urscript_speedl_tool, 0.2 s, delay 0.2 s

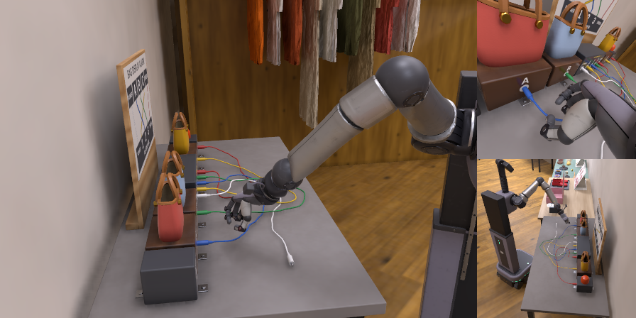R -33 487 840, -40 89 -22, -50 0 87, 13, tips 14 22 90, 14 57 92, 5 36 62, -8 34 55. Base. Camera 562, -1 35 94, 100 4 0

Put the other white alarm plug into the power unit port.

speedl(in_tool([-0.066, -0.089, -0.035, 0.47, 0.01, -0.84]), a=5)
rq_move(215)
set_thumb([0.000, 0.000, 0.000])
set_index([0.000, 0.000, 0.000])
set_middle([0.000, 0.000, 0.000])
set_ring([0.000, 0.000, 0.000])
set_base([0.000, 0.000, 0.00])
